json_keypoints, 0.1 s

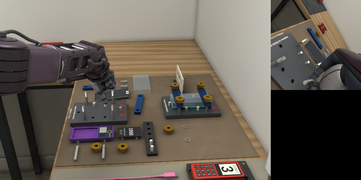R 435 -209 80, 22 -7 -97, 31 95 0, 0, tips 13 31 104, 14 46 106, 6 38 53, -9 35 47, -18 35 43. Base. Camera 191 -968 537, 36 80 -48, 91 -42 -2
{"arm": {"points": [408.9, -200.9, 196.9, 432.1, -218.8, 80.1, 438.3, -199.8, 80.1], "thumb": [13.4, 30.5, 104.4], "index": [13.9, 46.1, 106.0], "middle": [5.5, 38.0, 52.6], "ring": [-8.5, 35.2, 47.1], "little": [-18.2, 34.9, 42.5]}, "base": [0.0, 0.0, 0.000]}

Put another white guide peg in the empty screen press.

{"arm": {"points": [408.8, -196.0, 166.4, 429.8, -213.0, 49.1, 435.7, -193.9, 49.1], "thumb": [15.9, 41.4, 101.0], "index": [15.7, 34.7, 101.8], "middle": [5.5, 38.0, 52.5], "ring": [-8.8, 34.9, 47.4], "little": [-17.7, 34.2, 42.9]}, "base": [0.1, -0.1, 0.000]}
